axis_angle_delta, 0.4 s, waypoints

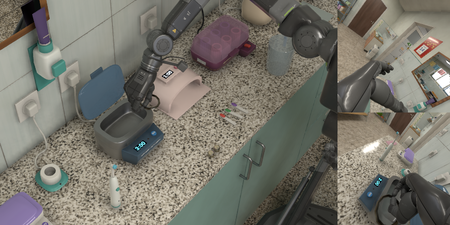R 330 -590 964, 2 0 -100, 100 6 2, 0, tips 17 36 106, 19 53 108, 6 45 63, -10 42 56, -22 41 51. L 417 37 1419, 9 -99 -9, -100 -9 1, 96, tips 15 12 123, 21 -106 124, 4 -106 125, -13 -107 122, -28 -104 102. Camera 1201 231 2270, -52 -42 -74, -65 76 1

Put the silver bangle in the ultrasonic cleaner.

right position: 4.1 -3.9 -3.2; rotation: 0.03 0.02 1.00 4.7; thumb: 0.0 0.8 -0.4; index: 0.1 -0.6 -0.4; middle: 0.0 0.0 0.1; ring: 0.0 0.0 0.0; little: 0.0 0.0 0.1
left position: 0.1 0.1 0.0
